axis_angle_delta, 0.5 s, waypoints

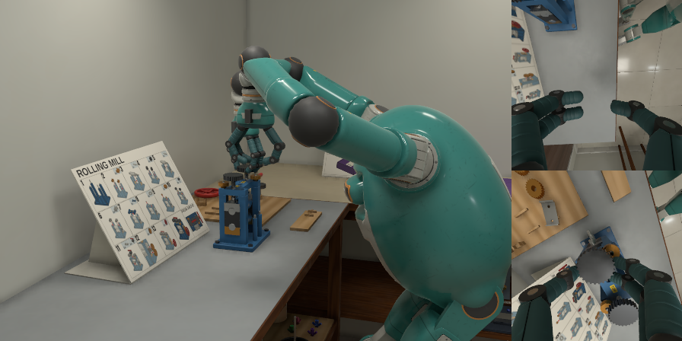R 464 -89 1007, 0 -1 -100, -77 64 -1, 41, tips 0 -31 145, 12 29 146, -12 24 145. L 412 211 1076, 0 1 -100, -93 36 1, 34, tips 0 26 130, 12 -25 130, -12 -25 130. Base. Camera 313 1593 1369, 7 -97 -22, -100 -7 -1

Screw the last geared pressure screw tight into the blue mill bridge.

right position: -0.5 -0.1 0.0; rotation: -0.01 0.02 -1.00 13.8; gripper: 2.6; thumb: 0.0 2.4 -0.8; index: 0.0 -1.9 -0.5; middle: 0.0 -1.4 -0.5
left position: -0.1 0.0 0.0; gripper: 3.4; thumb: 0.0 0.0 0.0; index: 0.0 0.0 0.0; middle: 0.0 0.0 0.0
